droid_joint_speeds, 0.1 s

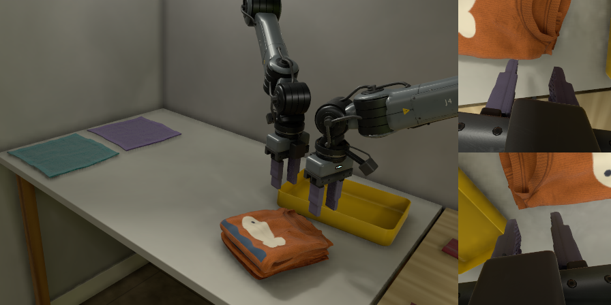R joints -14 27 -61 100 -7 -70 -17, 102 -80 139, -4 0 -100, 100 -3 -4, 38. L joints -13 24 -63 98 -3 -71 -24, 106 56 139, -4 0 -100, -100 3 4, 40. Torso joints 771. Base. Camera 757 597 612, -53 -74 -40, -83 56 6

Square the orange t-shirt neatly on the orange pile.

[0.02, -0.16, 0.01, -0.41, -0.04, 0.24, -0.02, 0.59, -0.02, -0.13, 0.10, -0.37, -0.11, 0.24, -0.01, 0.61, 0.000, 0.000, 0.000, 0.00]
